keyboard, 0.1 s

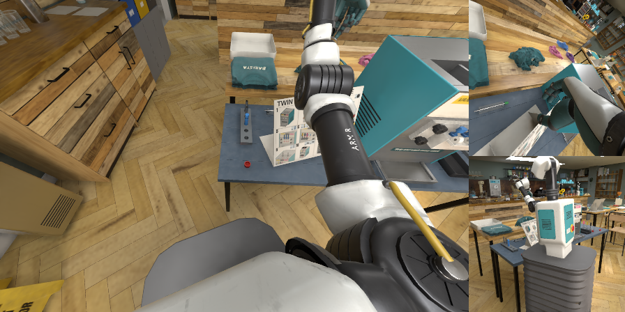R 335 207 631, 0 100 0, 74 0 67, 33, tips 15 23 125, 24 71 125, 6 71 125, -10 40 66, -21 39 60. Base. Head -20 52. Camera 1364, 2 84 55, 100 -3 0

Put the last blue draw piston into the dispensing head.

> a17 f19 x1
